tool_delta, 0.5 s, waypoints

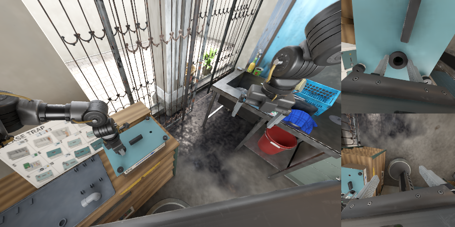R 300 337 278, 0 100 0, 89 0 -45, 110. L -274 615 286, 0 100 0, 64 0 -77, 49. Base. Camera 768, 0 74 67, 100 0 0

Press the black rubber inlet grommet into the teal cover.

R500500500 L500500512500500500491 B500500500
